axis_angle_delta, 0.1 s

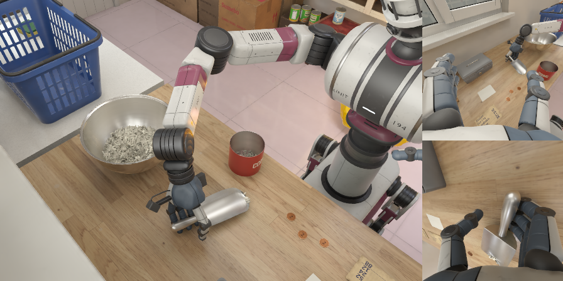R 728 -128 28, 14 41 -90, -2 -91 -42, 37, tips 0 -27 145, 23 35 146, 0 28 146, -23 23 146. L 501 194 329, 76 -58 -29, -64 -75 -18, 126, tips 0 76 145, 23 -74 147, 0 -74 147, -23 -74 147. Camera 981 172 800, -47 -46 -75, -71 70 1

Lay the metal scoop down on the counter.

right position: -0.2 -0.5 0.7; rotation: -0.39 0.92 0.00 0.1; gripper: 3.9; thumb: 0.0 0.0 0.0; index: 0.0 -0.4 0.1; middle: 0.0 0.1 0.0; ring: 0.0 0.6 0.1
left position: 0.0 0.0 0.0
